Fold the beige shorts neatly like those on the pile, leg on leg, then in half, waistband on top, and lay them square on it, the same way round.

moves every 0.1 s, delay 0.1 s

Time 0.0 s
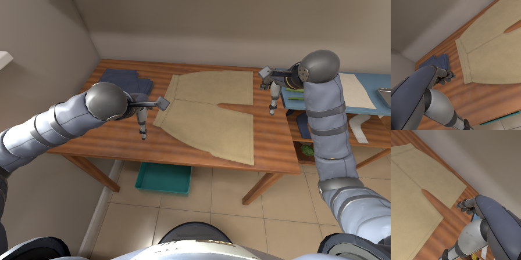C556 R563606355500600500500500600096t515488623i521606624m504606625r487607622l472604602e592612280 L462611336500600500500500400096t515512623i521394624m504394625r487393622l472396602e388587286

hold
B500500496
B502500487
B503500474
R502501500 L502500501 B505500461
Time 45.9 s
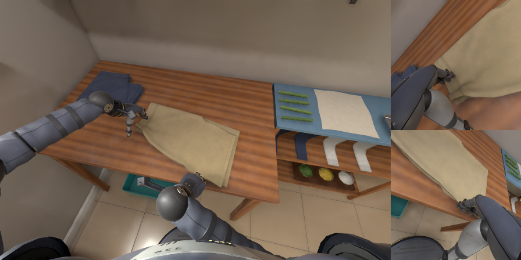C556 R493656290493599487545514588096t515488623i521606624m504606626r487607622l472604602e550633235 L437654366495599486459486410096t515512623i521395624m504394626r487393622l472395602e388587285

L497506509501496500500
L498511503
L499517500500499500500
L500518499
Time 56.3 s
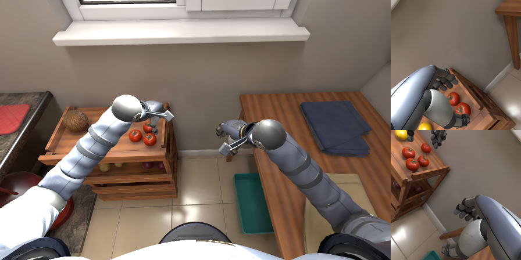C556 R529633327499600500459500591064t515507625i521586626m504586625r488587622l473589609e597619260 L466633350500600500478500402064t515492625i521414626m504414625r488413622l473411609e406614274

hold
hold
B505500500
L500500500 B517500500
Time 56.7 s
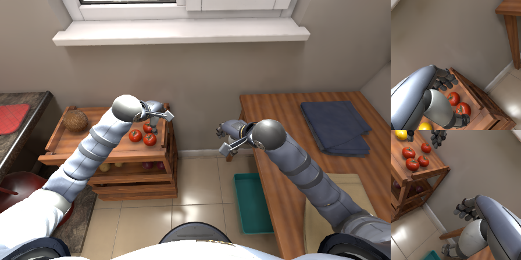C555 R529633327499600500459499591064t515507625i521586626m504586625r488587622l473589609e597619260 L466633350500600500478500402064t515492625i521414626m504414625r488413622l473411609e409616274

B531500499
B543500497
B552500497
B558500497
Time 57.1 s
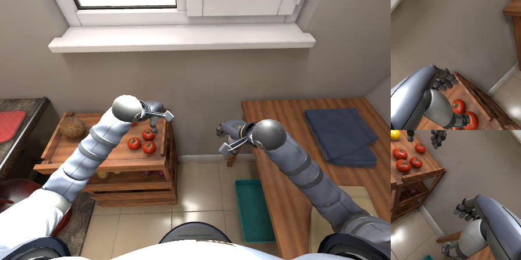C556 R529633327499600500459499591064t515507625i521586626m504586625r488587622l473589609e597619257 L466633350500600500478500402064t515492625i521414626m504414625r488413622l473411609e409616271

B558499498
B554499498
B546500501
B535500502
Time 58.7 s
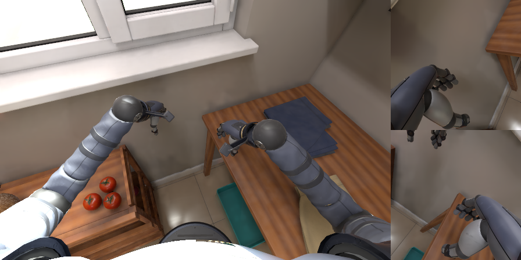C556 R529633327499600500459500591064t515507625i521586626m504586625r488587622l473589609e596619262 L467633350500600500478500402064t515492625i521414626m504414625r488413622l473411609e407616271

B503500455
B502500468
R499500499 B501500483
R498500500 L498500499
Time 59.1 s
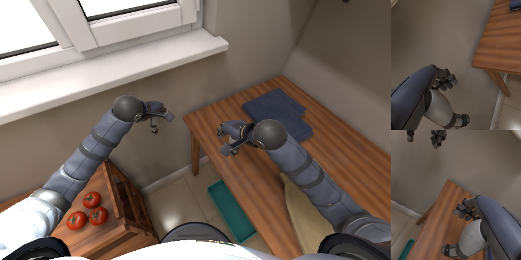C556 R529633327499600500459499591064t515507625i521586626m504586625r488587622l473589609e596619260 L467633350499600500478500402064t515492625i521414626m504414625r488413622l473411609e408616273

B500500500
B500500499
B500500496
B500500494
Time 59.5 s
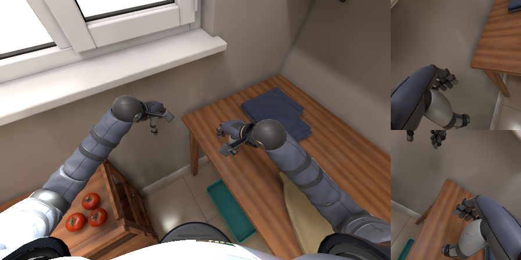C556 R529633327499600500459500591064t515507625i521586626m504586625r488587622l473589609e597619260 L466633350500600500478500402064t515492625i521414626m504414625r488413622l473411609e409616273

B501500492
B501500491
R499500500 B501500489
B500500488
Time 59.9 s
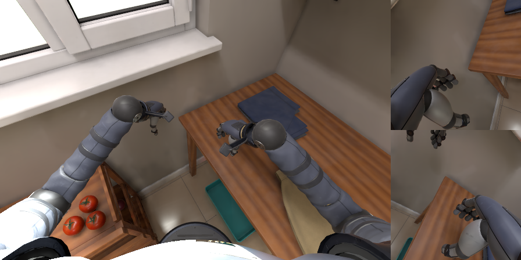C556 R529633327499600500459500591064t515507625i521586626m504586625r488587622l473589609e597619260 L466633349500600500478500402064t515492625i521414626m504414625r488413622l473411609e408616273

B500500488
B501500487
B501500486
B501500485
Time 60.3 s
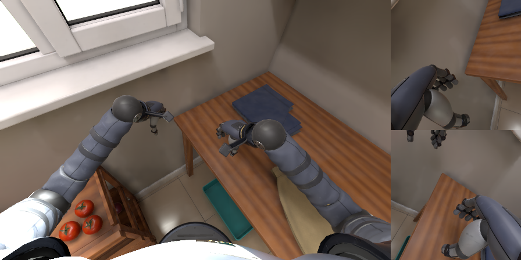C556 R529633327499600500459499591064t515507625i521586626m504586625r488587622l473589609e596619261 L466633350500600500478500402064t515492625i521414626m504414625r488413622l473411609e408616273

B501500484
B501500483
B501500483
B501500483
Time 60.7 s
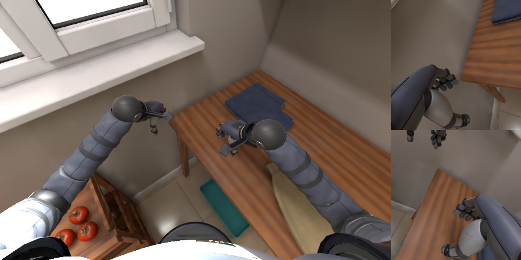C556 R529633327499600500459500591064t515507625i521586626m504586625r488587622l473589609e596619260 L466633350500600500478500402064t515492625i521414626m504414625r488413622l473411609e408616273

B501500483
B501500483
B501500483
B501500483
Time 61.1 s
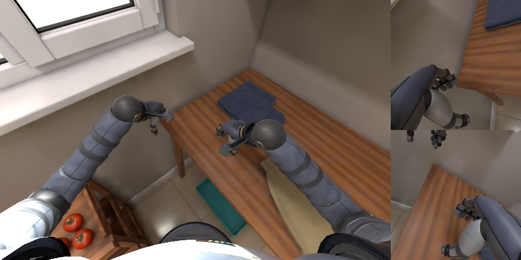C556 R529633327499600500459500591064t515507625i521586626m504586625r488587622l473589609e597619260 L466633350500600500478500402064t515492625i521414626m504414625r488413622l473411609e408616273

B501500483
B501500484
B501500484
B501500485
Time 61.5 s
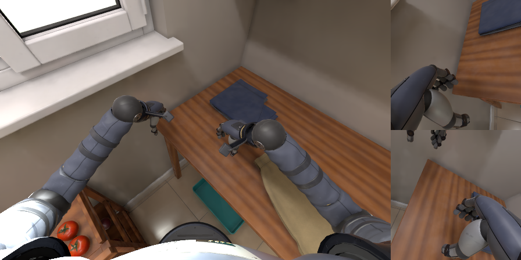C556 R529633327499600500459500591064t515507625i521586626m504586625r488587622l473589609e596619260 L466633350500600500478500402064t515492625i521414626m504414625r488413622l473411609e408616273

B501500486
B501500487
B501500488
B500500489
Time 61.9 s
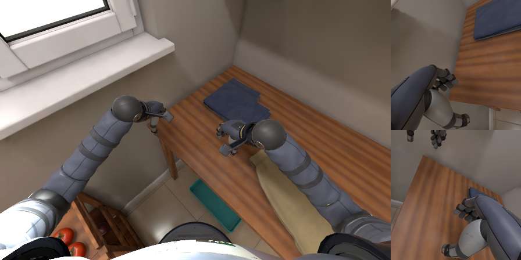C556 R529633327499600500459500591064t515507625i521586626m504586625r488587622l473589609e596619260 L466633350500600500478500402064t515492625i521414626m504414625r488413622l473411609e408616273

B500500490
B501500492
B501500493
B500500495
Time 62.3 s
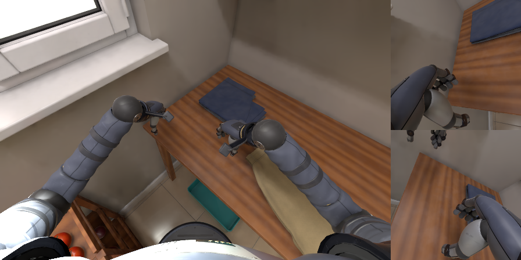C556 R529633327499600500459499591064t515507625i521586626m504586625r488587622l473589609e597619260 L466633350500600500478500402064t515492625i521414626m504414625r488413622l473411609e408616273

B500500496
B500500498
hold
hold
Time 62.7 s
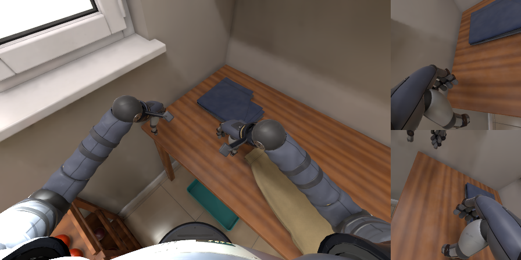C556 R529633327499600500459500591064t515507625i521586626m504586625r488587622l473589609e597619260 L466633350500600500478500402064t515492625i521414626m504414625r488413622l473411609e408616273

hold
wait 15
B500500499
B500500496
B500500495
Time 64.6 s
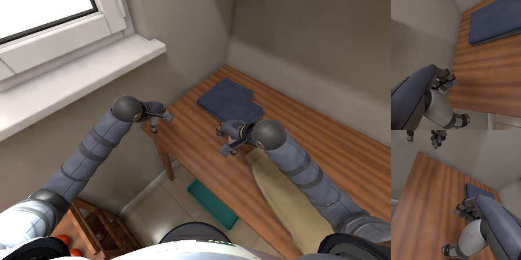C556 R529633327499600500459500591064t515507625i521586626m504586625r488587622l473589609e597619260 L466633350500600500478500402064t515492625i521414626m504414625r488413622l473411609e409616273

hold
hold
hold
hold
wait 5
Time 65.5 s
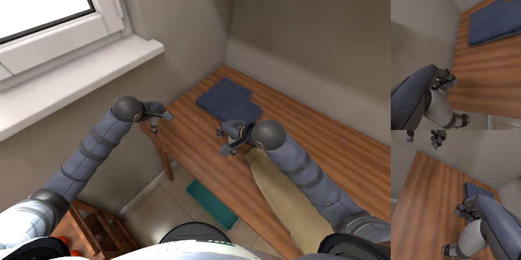C556 R529633327499600500459500591064t515507625i521586626m504586625r488587622l473589609e597619260 L466633350500600500478500402064t515492625i521414626m504414625r488413622l473411609e408616273

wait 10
B493500500
B484500500
B481500500
B488500500
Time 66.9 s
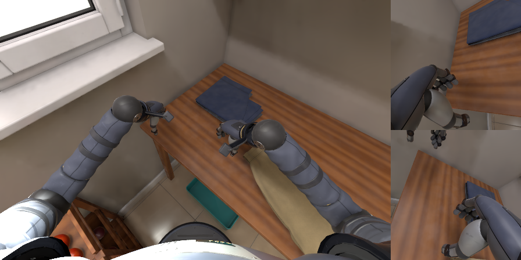C556 R529634326499600500459500591064t515507625i521586626m504586625r488587622l473589609e597619258 L466634349500600500478500402064t515492625i521414626m504414625r488413622l473411609e408616271

B496500499
B501500496
B501500493
B500500489
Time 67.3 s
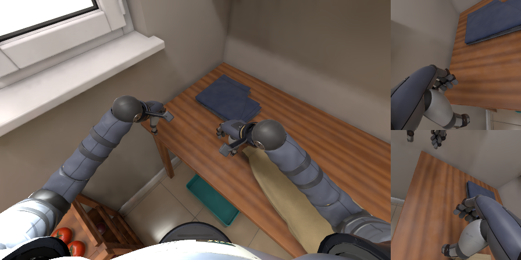C556 R529633327499600500459499591064t515507625i521586626m504586625r488587622l473589609e597619260 L466633350500600500478500402064t515492625i521414626m504414625r488413622l473411609e409616273

B500500487
B500500485
B500500485
B500500484
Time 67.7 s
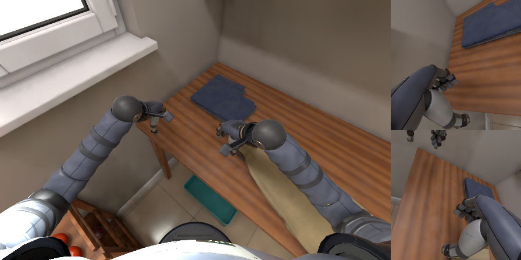C555 R529633327499600500459499591064t515507625i521586626m504586625r488587622l473589609e597619261 L466633350500600500478500402064t515492625i521414626m504414625r488413622l473411609e408616274

B500500484
B500500485
B500500487
B500500489
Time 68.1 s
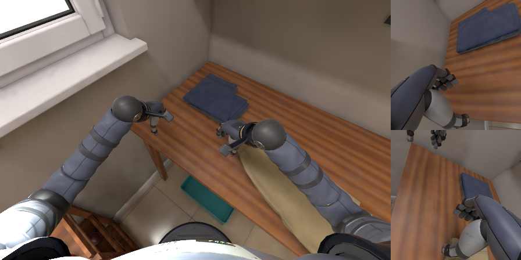C556 R529633327499600500459500591064t515507625i521586626m504586625r488587622l473589609e597619260 L466633350500600500478500402064t515492625i521414626m504414625r488413622l473411609e408616273

B500500492
B500500495
hold
hold
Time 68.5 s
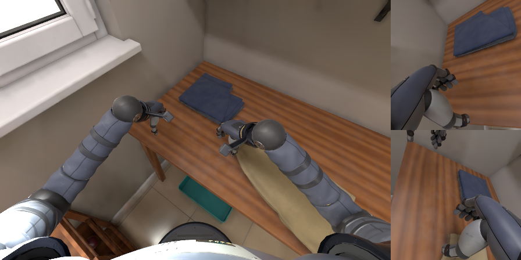C556 R529633327499600500459500591064t515507625i521586626m504586625r488587622l473589609e597619260 L466633349500600500478500402064t515492625i521414626m504414625r488413622l473411609e408616273

hold
hold
hold
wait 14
B492500500
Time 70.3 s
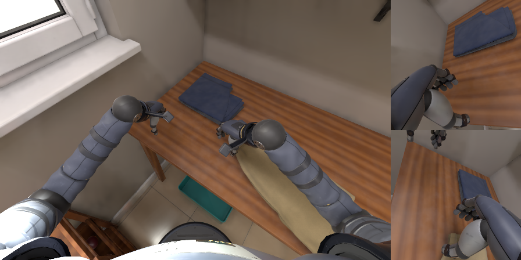C556 R529633327499600500459500591064t515507625i521586626m504586625r488587622l473589609e597619260 L466633350500600500478500402064t515492625i521414626m504414625r488413622l473411609e408616273

B478500500
B467500500
B467500500
B478500500
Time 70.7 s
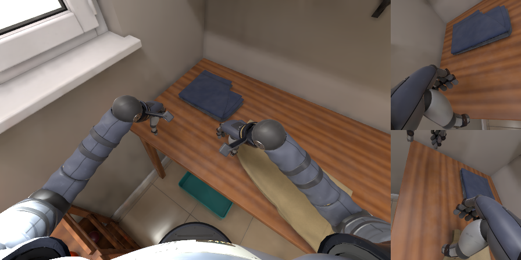C556 R529634326499600500459500591064t515507625i521586626m504586625r488587622l473589609e597619258 L466634349500600500478499402064t515492625i521414626m504414625r488413622l473411609e409616272

B492500497
B501500485
B502500467
R502500500 L502500500 B501500450
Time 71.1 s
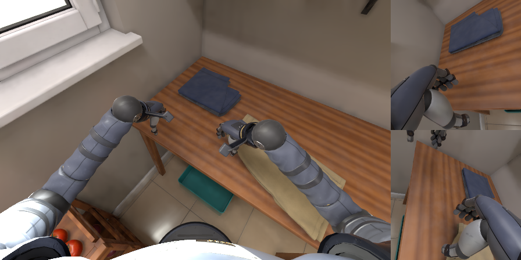C556 R529634326500600500459500591064t515507625i521586626m504586625r488587622l473589609e598619257 L467634349500600500478500402064t515493625i521414626m504414625r488413622l473411609e410616274

B500500440
B499500436
R500500500 L501500501 B499500439
L499501502 B500500448
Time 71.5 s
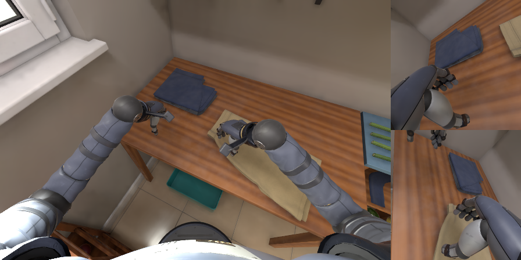C555 R529633327499600500459499591064t515507625i521586626m504586625r488587622l473589609e596619260 L466633350500600500478500402064t515493625i521414626m504414625r488413622l473411609e408616274

B501500461
B500500477
R499500500 L499499499 B504500493
R498500500 L498500499 B515500501
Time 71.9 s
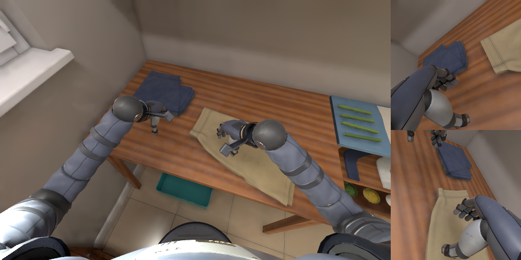C556 R529633327499600500459499591064t515507625i521586626m504586625r488587622l473589609e596619260 L467633350499600500478500402064t515493625i521414626m504414625r488413622l473411609e408616274

B531500502
L499503505 B542500501
B544500500
B536500500
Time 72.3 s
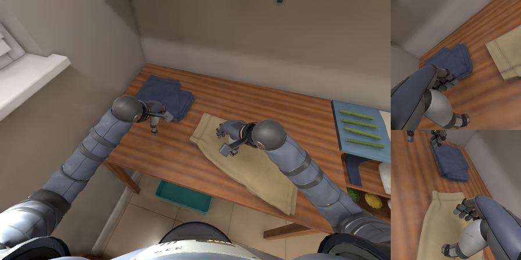C556 R529633327499600500459499591064t515507625i521586626m504586625r488587622l473589609e597619262 L466633349500600500478500402064t515493625i521414626m504414625r488413622l473411609e409616275

B521500500
B506500497
B499500488
B498500475
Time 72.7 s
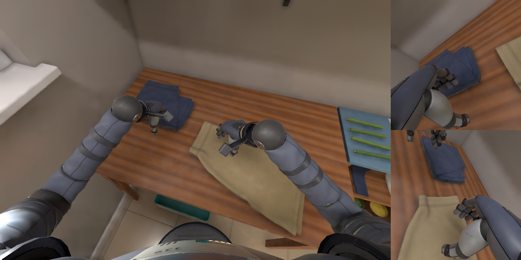C556 R529634327499600500459500591064t515507625i521586626m504586625r488587622l473589609e597619259 L467634349500600500478500402064t515493625i521414626m504414625r488413622l473411609e409616273

B499500462
R502502503 L502502503 B500500451
B501500442
L501499499 B501500435
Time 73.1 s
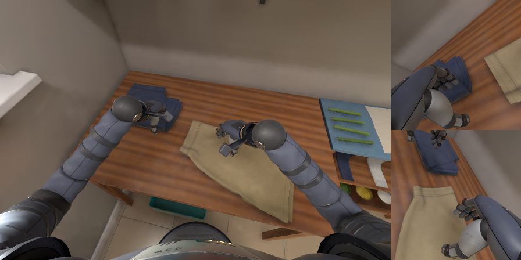C556 R529634326500600500459500591064t515507625i521586626m504586625r488587622l473589609e598619257 L467634349500600500478500402064t515493625i521414626m504414625r488413622l473411609e410616275

L501499499 B500500430
R501500500 B499500427
B500500425
B500500426
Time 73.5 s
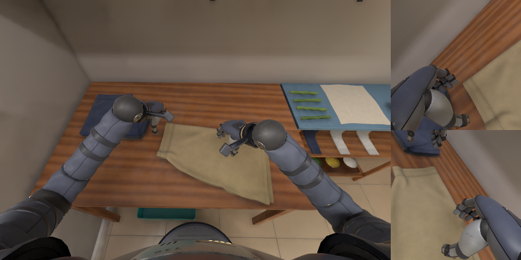C556 R529633327499600500459500591064t515507625i521586626m504586625r488587622l473589609e597619260 L467634350500600500478500402064t515493625i521414626m504414625r488413622l473411609e409616273

B500500430
B500500437
B500500445
B500500454
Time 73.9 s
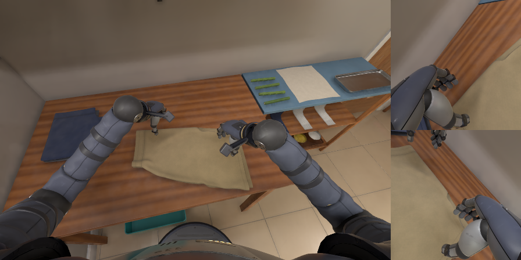C556 R529633327499600500459500591064t515507625i521586626m504586625r488587622l473589609e597619259 L467634350500600500478500402064t515493625i521414626m504414625r488413622l473411609e409616273

B500500464
R499500500 B500500477
R498500500 L499499500 B500500490
L498499499
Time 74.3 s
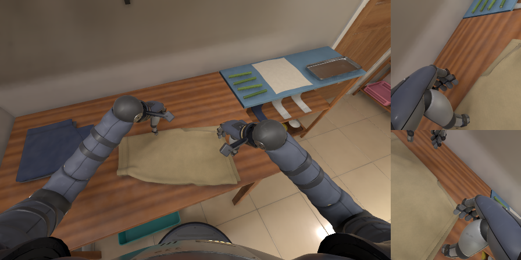C556 R529634327499600500459499591064t515507625i521586626m504586625r488587622l473589609e597619259 L467633350500600500478500402064t515493625i521414626m504414625r488413622l473411609e409616273

hold
L499501500
hold
hold
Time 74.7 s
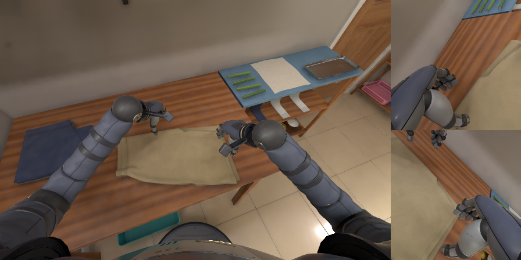C556 R529634327499600500459500591064t515507625i521586626m504586625r488587622l473589609e597619260 L466633350500600500478500402064t515493625i521414626m504414625r488413622l473411609e409616273

hold
hold
R493500499500497500500 L497500500500502500500
R485499499500494500500 L494499500500505500500
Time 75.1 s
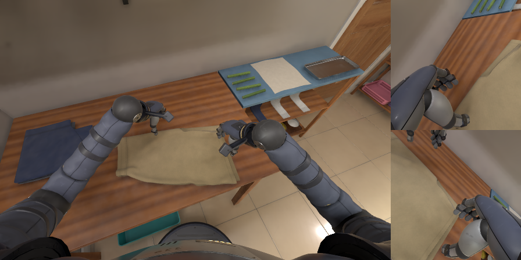C556 R528634327499600500457500590064t515507625i521586626m504586625r488587622l473589609e596619260 L466633350500600500477500403064t515493625i521414626m504414625r488413622l473411609e408616273

R481499499500493500500 L491499500500506500500
R479499499500492500500 L489499500500506500500
R477499499500492500500 L490499500500507499500
R475499499500491500500 L489499500500508499500
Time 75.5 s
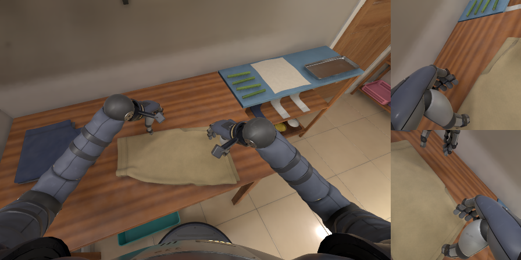C556 R518633326499600500447500585064t515507625i521586626m504586625r488587622l473589609e591620265 L462633350500600500468500405064t515493625i521414626m504414625r488413622l473411609e403614272

R473499498500490499500 L488499500501509499500
R472499498500489499500 L487499500501509500500t500501500i500499500
R470498498500489500500t500504500i500498500m500498500 L487499500500509500500t501496500i500501500m500501500
R469498498500489501500t500499500i500501500m500499500 L487498500500509499500t501500500m500499500
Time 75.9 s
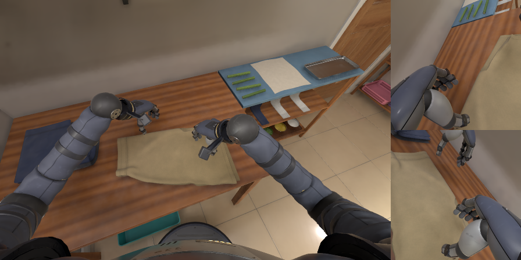C556 R508633326501600500435501576064t515507625i521586626m504586625r488587622l473589609e586621270 L457633350500600501456501410064t515493625i521413626m504414625r488413622l473411609e398611270

R469499498500488500500t500504500i500498500m500499500 L486498500501510499500t500497500m500501500
R468499498500487500500t500499500i500501500m500501500 L485499500500511500500t500502500m500499500
R466498498500487500500 L485499500500511500500
R466498498500487500500i500501500 L485498500501510499500
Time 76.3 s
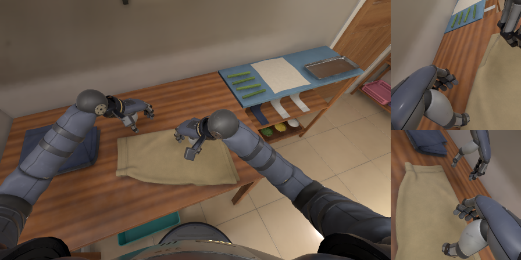C556 R493632325501600500422501563061t515509625i521585626m504586625r488587622l473589609e577620277 L451632350501600501442502418062t515491625i521414626m504414625r488413622l473411609e392607268

R466498498500487500500 L485498500500510499500
R465498498500487500500r500499500l500499500 L484499500500511500500i500499500
R465498498500487500500 L485499500501511500500t500496500i500501500m500502500
R465499498500487500500 L484499500500511500500t500500499i500500499m500501500
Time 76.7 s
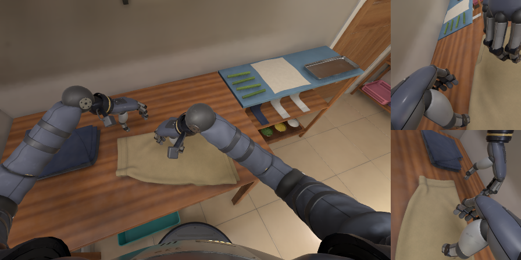C556 R478631324502600500411502546063t515508625i521586626m504586625r488587622l473588609e566618285 L444631350502600502430503429064t515492625i521414626m504414625r488413622l473411609e387603267

R466499498500487500500 L485498500500511499500t500496500i500502500m500501500
R466498498500487500500 L485498500500511499500t500502500i500499500
R466498498500487500500 L485499500500511500500
R467498498500488501500e480481518 L485499500500511500500t500502500i500499500
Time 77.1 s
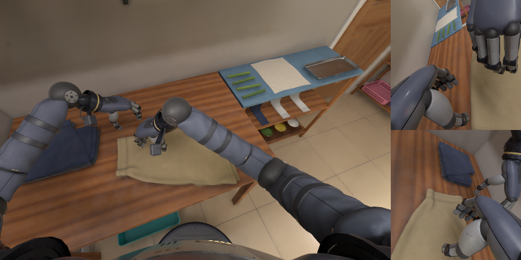C556 R461631324503600500403502524063t515508625i521586626m504586625r488586622l473588609e551612292 L437631350503600501417504444062t515491625i521414626m504415625r488413622l473411609e384599267

R468498498500488501500e486474524 L486499500501510500500
R470498498500488500500e485472524 L487498500501509500500r500501500l500501500
R471499498500489500500t500504500i500498500m500498500e483472521 L488498500500509499500
R472499498500490500500t500499500i500501500m500499500e481472517 L488499500500509499500
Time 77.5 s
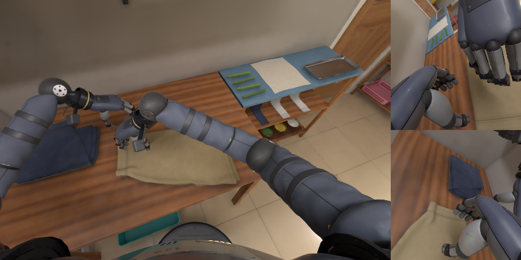C556 R448630323503600500400503508063t515508625i521586626m504586625r488586622l473588609e545603300 L431630350504600502411505455062t515492625i521414626m504415625r488413622l473412609e383597267

R473498499500490500500t500504500i500498500m500499500e480474512 L488499500500509500500
R475498499500490501500t500499500i500500499e478478508 L489499500500508500500
R477499499500491501500i500499500e479480506 L490499499500507500500
R479499499500492500500i500501500e479480504 L491499499500507500500
